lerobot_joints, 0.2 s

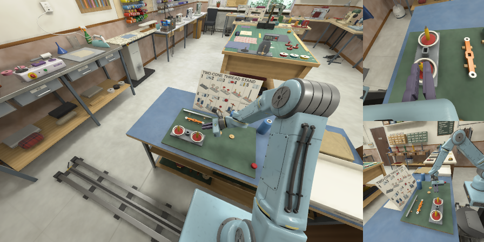R joints -6 41 9 112 -87 -74 -127, 482 271 131, -22 87 -44, 97 24 -1, 8. Torso joints 489. Base. Head 23 48. Camera 13 215 676, 62 26 -74, 39 -92 0
{"j1.pos": -6.0, "j2.pos": 40.8, "j3.pos": 8.9, "j4.pos": 112.0, "j5.pos": -86.8, "j6.pos": -74.0, "j7.pos": -127.1, "grip.pos": 11, "t1.pos": 489.2, "forward.pos": 0.0, "left.pos": 0.0, "turn_left.pos": 0.0, "pan.pos": 23.1, "tilt.pos": 47.7}

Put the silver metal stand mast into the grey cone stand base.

{"j1.pos": -10.3, "j2.pos": 42.3, "j3.pos": 5.8, "j4.pos": 103.0, "j5.pos": -91.7, "j6.pos": -69.4, "j7.pos": -118.4, "grip.pos": 26, "t1.pos": 489.2, "forward.pos": -0.1, "left.pos": 0.2, "turn_left.pos": 0.0, "pan.pos": 23.1, "tilt.pos": 47.7}
